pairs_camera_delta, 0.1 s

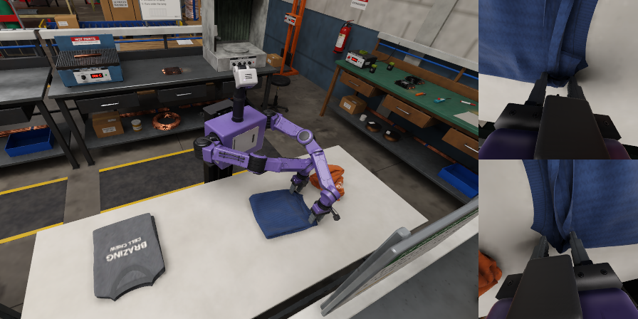R 346 192 1405, -16 76 63, -92 12 -38, 44. L 417 334 1257, -16 76 63, 93 -10 36, 42. Base. Camera 1909, 7 -74 -67

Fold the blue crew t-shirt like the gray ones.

R: position x=-1 y=+8 z=+7 | L: position x=+0 y=+7 z=+6 rotation rx=+0.0 ry=+0.1 rz=-0.1 | base forward=+0 left=+0 turn_left=+0.0
